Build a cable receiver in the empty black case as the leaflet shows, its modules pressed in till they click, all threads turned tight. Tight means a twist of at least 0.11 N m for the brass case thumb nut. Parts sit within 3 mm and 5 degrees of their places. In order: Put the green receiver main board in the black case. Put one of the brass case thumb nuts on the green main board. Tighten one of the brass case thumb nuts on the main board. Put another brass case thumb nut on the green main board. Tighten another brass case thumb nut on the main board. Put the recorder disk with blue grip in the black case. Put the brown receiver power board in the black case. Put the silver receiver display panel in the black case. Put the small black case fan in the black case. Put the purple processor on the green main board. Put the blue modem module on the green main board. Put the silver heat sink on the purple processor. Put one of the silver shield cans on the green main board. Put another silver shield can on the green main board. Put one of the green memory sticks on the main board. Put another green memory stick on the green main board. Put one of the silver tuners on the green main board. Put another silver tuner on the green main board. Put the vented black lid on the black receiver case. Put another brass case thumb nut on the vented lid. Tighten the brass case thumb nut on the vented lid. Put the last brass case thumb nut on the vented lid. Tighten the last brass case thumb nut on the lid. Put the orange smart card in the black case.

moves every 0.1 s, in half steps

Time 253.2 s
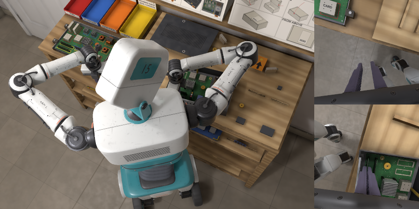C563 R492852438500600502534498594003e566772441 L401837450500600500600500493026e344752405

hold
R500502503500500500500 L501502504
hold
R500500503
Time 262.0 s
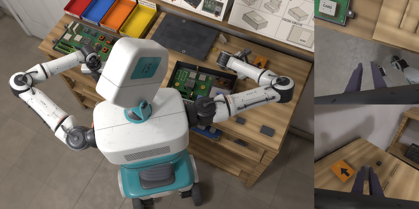C563 R596840457576564509511501401013e594775399 L401837451500600499600500493026e344752405

R409466460498494504500
R400474476496494511500
R392486498496486511500e477484568 Le500498500
R389496512497478508500e464476584
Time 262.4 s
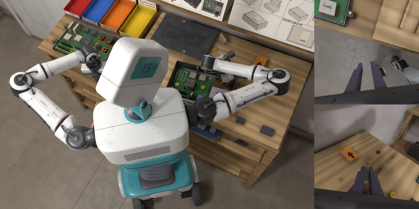C563 R574836454571569516521501402013e592773407 L401837451500600499600500493026e344752405

R391500521498472504500e454478590
R391506524498468501500e444484594
R389506525498466501500e434490592
R390504526498468501500e429492586
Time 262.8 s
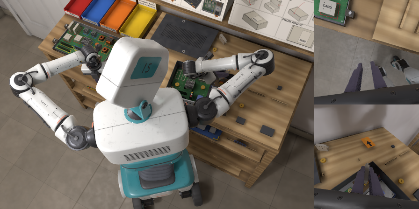C563 R549836459565569532544500410013e579769428 L401837451500600499600500493026e344752405

R389506525498468501500e418490582
R389508525500466503500e410480573
R389506525500466503500e409470563
R392504525500466503500e404468551
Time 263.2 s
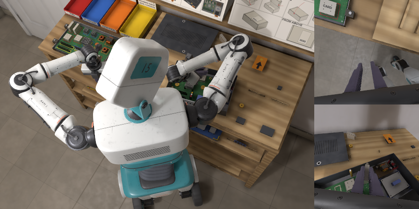C563 R524838465554570547565500424013e560765445 L401837451500600499600500493026e344752405

R399506524500464500500e421480540
R408508525500462500500e441496527
R423510522498462501500e462496514
R433508521500462503500
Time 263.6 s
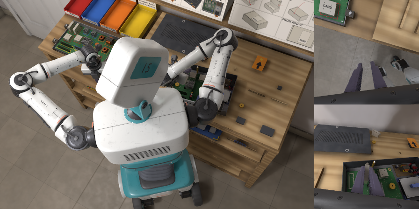C563 R505840470539570560584500446013e545762451 L401837451500600499600500493026e344752405

R439508521500462503500
R446512518498466501500
R464518513498478501500
R481520506500488500500
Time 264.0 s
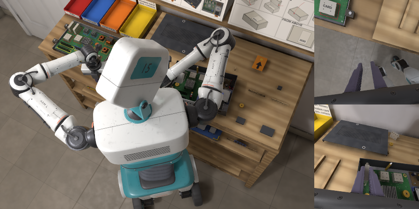C563 R495843473525571566593500464013e542762452 L401837451500600499600500493026e344752405

R493512501500494500500
hold
hold
R501510504500502500500
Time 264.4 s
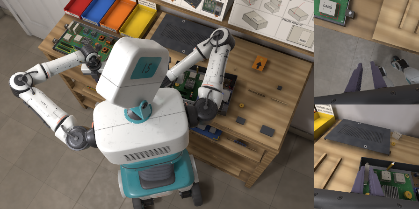C563 R495844473524571567594500466013e542763452 L401837451500600499600500493026e344752405

R501522507
R501522504
R502518499
R500518497e495504504
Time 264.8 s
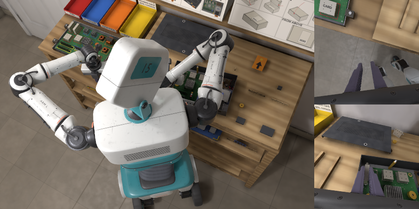C563 R495849474524571567594500465013e541766453 L401837451500600499600500493026e344752405

R500520497
R500526497497500500500
R502532496
R502536496
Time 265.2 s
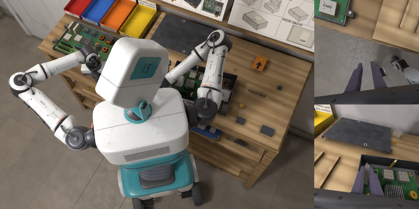C563 R495849474525569568594501465013e539767454 L401837450500600500600500493026e344751405

R503540495
R503540495491500502500
hold
hold
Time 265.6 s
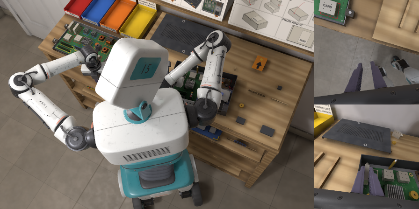C563 R495849474525567570594501465013e538768454 L401837450500600500600500493026e344751405

R500524497
R500510500
R500502500
R500496500
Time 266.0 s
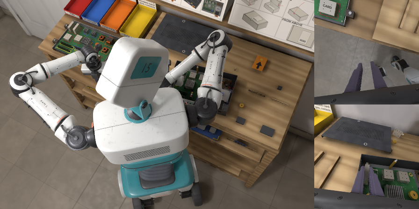C563 R495849474525570567594500465013e539767453 L401837451500600499600500493026e344752405

hold
hold
R500494500498500501510
R500494500498500501507
hold
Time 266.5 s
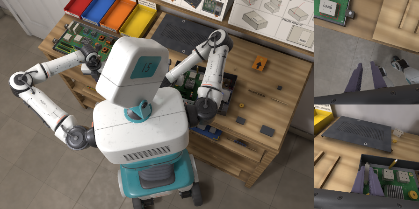C563 R495849474525570567594500465013e540767453 L401837451500600499600500493026e344751405

R500496500
hold
hold
R499498498
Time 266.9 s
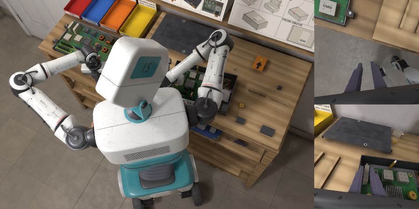C563 R495848474524571566594500465020e541766453 L401837451500600499600500493026e344751405

R499490498
R502480499
R502474499e505476496
R499466493500504500540
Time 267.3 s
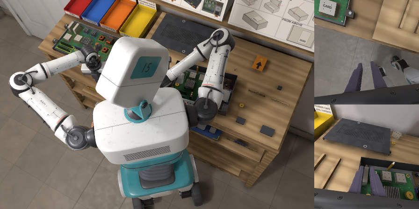C563 R495844474524571566594500465020e542763452 L401837451500600499600500493026e344751405

R497458481502508499540
R511460491503516497540
R537470518503528497540
R559482544506536498540 L500500500
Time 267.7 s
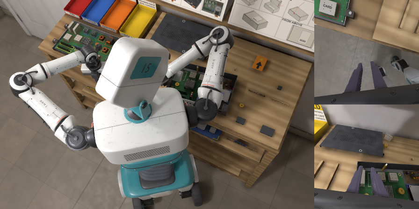C563 R498836474533570564588500453037e542760452 L401837451500600499600500493026e344751405

R570492559505538496533
R574502560505536496500e523498490
R573508556505536496500e520502493
R575512549506536495500
